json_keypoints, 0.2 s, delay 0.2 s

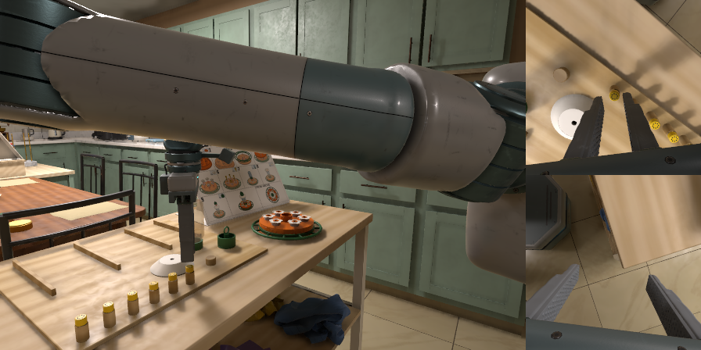R 586 -335 1008, 3 23 -97, 99 -11 0, 97. L 496 416 895, 0 0 -100, -91 42 0, 28. Base. Camera -90 626 1154, 82 -55 -17, -56 -83 0
{"right": {"points": [582.4, -362.4, 1124.8, 527.5, -328.7, 1008.0, 643.5, -341.2, 1008.1]}, "left": {"points": [495.5, 416.1, 1015.4, 473.9, 426.1, 895.4, 517.5, 405.8, 895.5]}, "base": [0.0, 0.0, 0.000]}

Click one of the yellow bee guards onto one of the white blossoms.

{"right": {"points": [582.4, -362.3, 1124.9, 527.4, -328.6, 1008.0, 643.5, -341.1, 1008.2]}, "left": {"points": [494.6, 415.0, 1008.6, 473.0, 425.0, 888.5, 516.6, 404.7, 888.7]}}
